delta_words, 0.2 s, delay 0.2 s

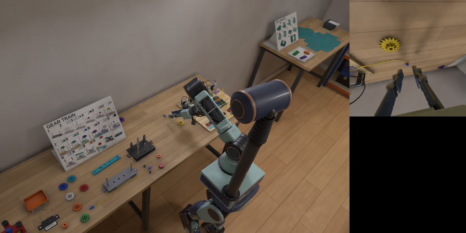R 110 1318 1336, -64 64 43, -56 -1 -83, 32. Base. Camera 1384, 7 71 70, 100 -9 0

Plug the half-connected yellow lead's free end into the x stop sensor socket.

R left 21 down 15 away 22 tipnear 11 ccw 2 tipleft 5 B500500500
